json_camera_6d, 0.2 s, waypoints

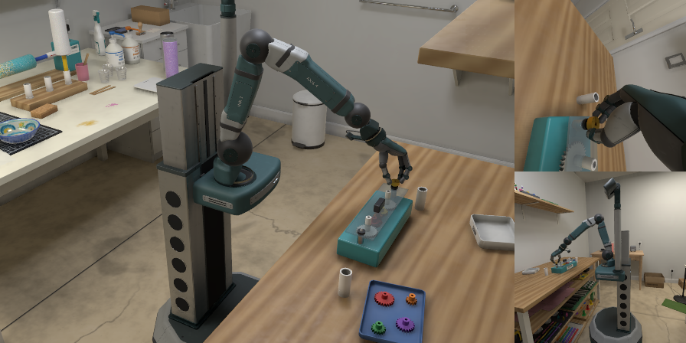R 422 24 1633, 11 99 10, 96 -13 24, 21, tips 16 28 124, 24 64 125, 7 63 125. Base. Camera 925, 0 -88 -48
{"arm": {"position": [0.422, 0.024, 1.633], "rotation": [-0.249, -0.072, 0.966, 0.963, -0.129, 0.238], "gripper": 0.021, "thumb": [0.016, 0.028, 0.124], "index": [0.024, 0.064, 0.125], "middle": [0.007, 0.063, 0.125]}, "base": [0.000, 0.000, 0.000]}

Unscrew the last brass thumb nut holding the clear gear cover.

{"arm": {"position": [0.422, 0.026, 1.635], "rotation": [-0.226, -0.101, 0.969, 0.969, -0.122, 0.213], "gripper": 0.007, "thumb": [0.017, 0.028, 0.124], "index": [0.024, 0.064, 0.126], "middle": [0.007, 0.063, 0.126]}, "base": [0.000, 0.000, 0.000]}
